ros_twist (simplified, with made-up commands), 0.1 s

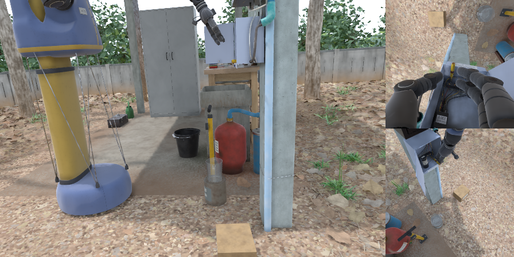R 1024 -310 1124, 47 -12 -88, -2 99 -14, 30, tips 0 -27 177, 15 25 178, -15 25 178. Camera 1035 -1832 1055, -12 96 -27, 99 11 -7

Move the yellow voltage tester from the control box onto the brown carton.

twist: {linear: {x: 0.029, y: 0.003, z: -0.043}, angular: {x: 0.00, y: 0.00, z: 0.00}}
gripper: {position: 0.030}
thumb: {thumb_x: 0.000, thumb_y: 0.000, thumb_z: 0.000}
index: {index_x: 0.000, index_y: 0.000, index_z: 0.000}
middle: {middle_x: 0.000, middle_y: 0.000, middle_z: 0.000}
